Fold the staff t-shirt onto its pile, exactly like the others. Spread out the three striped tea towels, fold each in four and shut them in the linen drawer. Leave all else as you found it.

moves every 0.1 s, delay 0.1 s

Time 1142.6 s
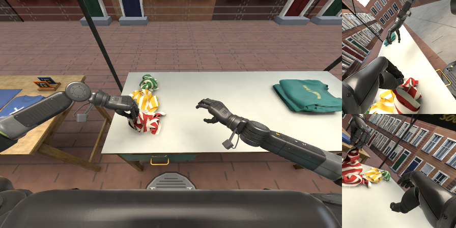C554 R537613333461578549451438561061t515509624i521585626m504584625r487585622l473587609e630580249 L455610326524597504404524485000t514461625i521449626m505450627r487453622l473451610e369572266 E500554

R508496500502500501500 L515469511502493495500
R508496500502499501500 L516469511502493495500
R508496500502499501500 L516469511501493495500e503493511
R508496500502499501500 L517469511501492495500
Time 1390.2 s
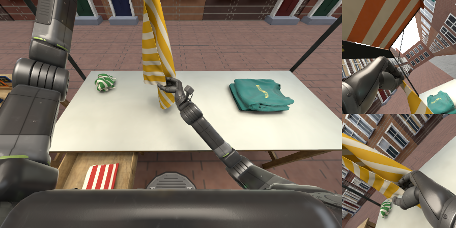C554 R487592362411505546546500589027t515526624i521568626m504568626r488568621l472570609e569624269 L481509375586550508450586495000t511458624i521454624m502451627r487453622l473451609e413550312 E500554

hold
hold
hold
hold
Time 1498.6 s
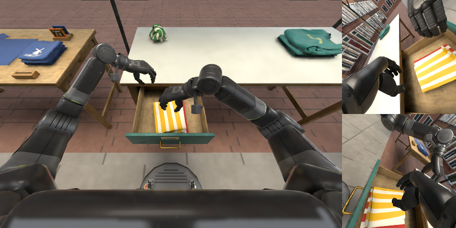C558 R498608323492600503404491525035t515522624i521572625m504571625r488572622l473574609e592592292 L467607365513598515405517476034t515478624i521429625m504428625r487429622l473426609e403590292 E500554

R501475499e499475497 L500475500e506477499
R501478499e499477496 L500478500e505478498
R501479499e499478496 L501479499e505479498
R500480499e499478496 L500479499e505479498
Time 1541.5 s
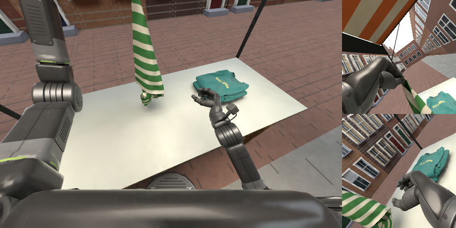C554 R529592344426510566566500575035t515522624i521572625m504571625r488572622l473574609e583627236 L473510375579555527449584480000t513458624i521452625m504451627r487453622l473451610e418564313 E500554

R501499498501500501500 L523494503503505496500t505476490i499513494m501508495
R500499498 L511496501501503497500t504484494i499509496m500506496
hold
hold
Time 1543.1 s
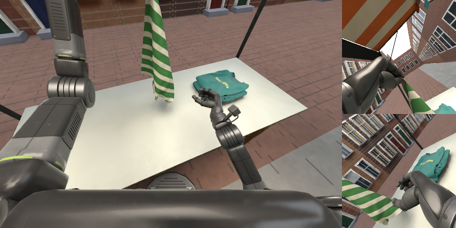C554 R529592344426509566566500575035t515522624i521572625m504571625r488572622l473574609e583628235 L482508376584550523452587487000t513456624i521450625m503452626r487453622l473451610e423563315 E500554

hold
hold
hold
hold
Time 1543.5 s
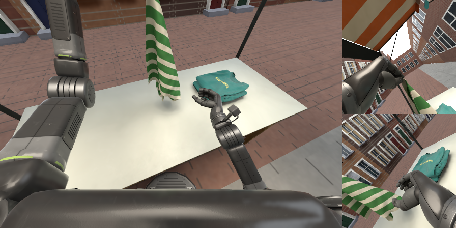C554 R529592344426509566566500575035t515522624i521572625m504571625r488572622l473574609e583628235 L482508376584550523452587487000t513456624i521450625m503452626r487453622l473451610e423563315 E500554

hold
hold
hold
hold
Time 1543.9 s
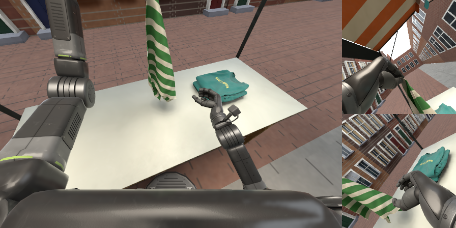C554 R529592344426509566566500575035t515522624i521572625m504571625r488572622l473574609e583628235 L482508376584550523452587487000t513456624i521450625m503452626r487453622l473451610e423563315 E500554

hold
hold
hold
hold
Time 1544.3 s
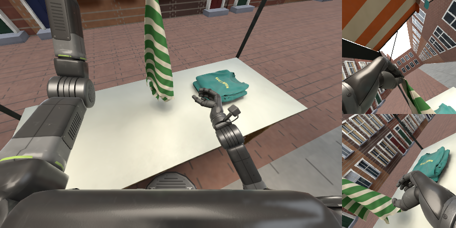C554 R529592344426509566566500575035t515522624i521572625m504571625r488572622l473574609e583628235 L482508376584550523452587487000t513456624i521450625m503452626r487453622l473451610e423563315 E500554

hold
hold
hold
hold
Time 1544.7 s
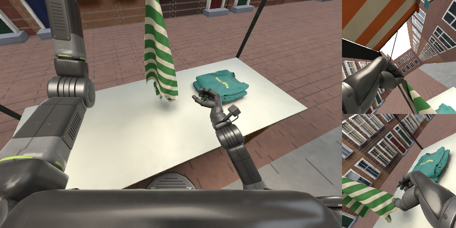C554 R529592344426509566566500575035t515522624i521572625m504571625r488572622l473574609e583628235 L482508376584550523452587487000t513456624i521450625m503452626r487453622l473451610e423563315 E500554

hold
hold
hold
hold
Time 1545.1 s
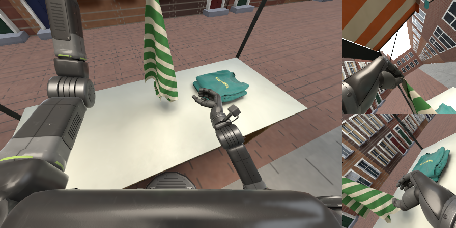C554 R529592344426509566566500575035t515522624i521572625m504571625r488572622l473574609e583628235 L482508376584550523452587487000t513456624i521450625m503452626r487453622l473451610e423563315 E500554

hold
hold
hold
hold
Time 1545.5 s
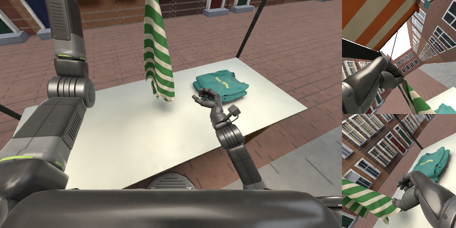C554 R529592344426509566566500575035t515522624i521572625m504571625r488572622l473574609e583628235 L482508376584550523452587487000t513456624i521450625m503452626r487453622l473451610e423563315 E500554

hold
hold
hold
hold
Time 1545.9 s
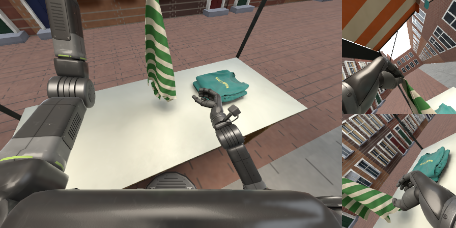C554 R529592344426509566566500575035t515522624i521572625m504571625r488572622l473574609e583628235 L482508376584550523452587487000t513456624i521450625m503452626r487453622l473451610e423563315 E500554

hold
B496499508
B489499523
B481498540
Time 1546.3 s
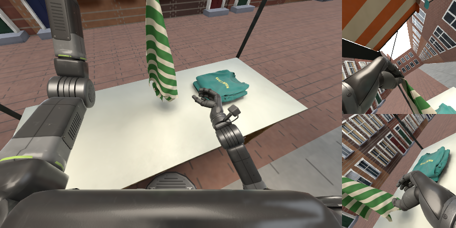C554 R529592344426509566566500575035t515522624i521572625m504571625r488572622l473574609e583627234 L482508376584550523452587486000t513456624i521450625m503452626r487453622l473451610e423563314 E500554

B474497553
B469497561
B467496566
B469496565
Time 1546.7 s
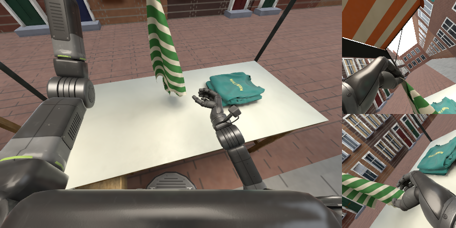C554 R529591343426509566566500575035t515522624i521572625m504571625r488572622l473574609e583627234 L482507375584550523452587487000t513456624i521450625m503452626r487453622l473451610e423563314 E500554

R502500502 L502500502 B472497559
B477498548
B483498534
B492499516
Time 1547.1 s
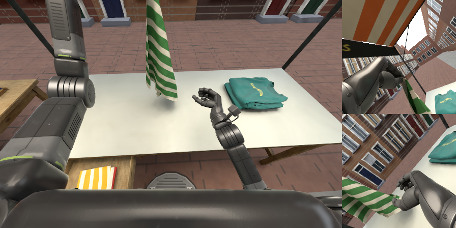C554 R529591344426509566566500575035t515522624i521572625m504571625r488572622l473574609e583628236 L482507376584549523452587487000t513456624i521450625m503452626r487453622l473451610e423563315 E500554

hold
hold
hold
hold
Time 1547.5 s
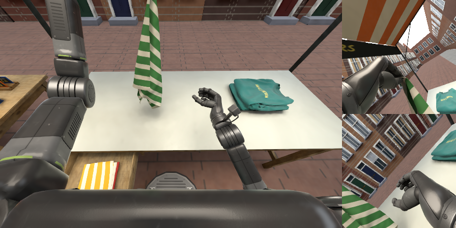C554 R529592344426509566566500575035t515522624i521572625m504571625r488572622l473574609e583628235 L482508376584550523452587487000t513456624i521450625m503452626r487453622l473451610e423563315 E500554

hold
hold
hold
hold
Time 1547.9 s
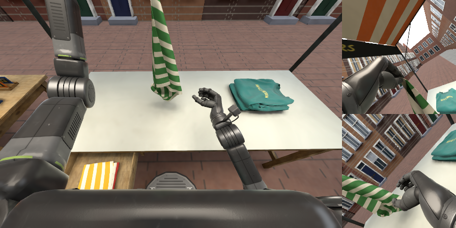C554 R529591344426509566566500575035t515522624i521572625m504571625r488572622l473574609e583628235 L482507376584550523452587487000t513456624i521450625m503452626r487453622l473451610e423563315 E500554

hold
hold
hold
hold
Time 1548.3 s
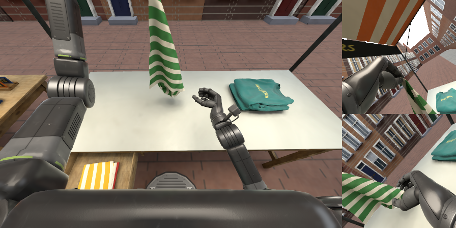C554 R529592344426509566566500575035t515522624i521572625m504571625r488572622l473574609e583627235 L482508376584550523452587487000t513456624i521450625m503452626r487453622l473451610e423563315 E500554

hold
hold
hold
hold
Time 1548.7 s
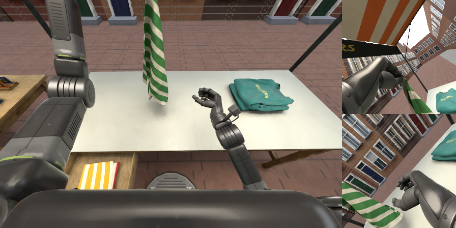C554 R529592344426509566566500575035t515522624i521572625m504571625r488572622l473574609e583627235 L482508376584550523452587487000t513456624i521450625m503452626r487453622l473451610e423563315 E500554

hold
hold
hold
hold
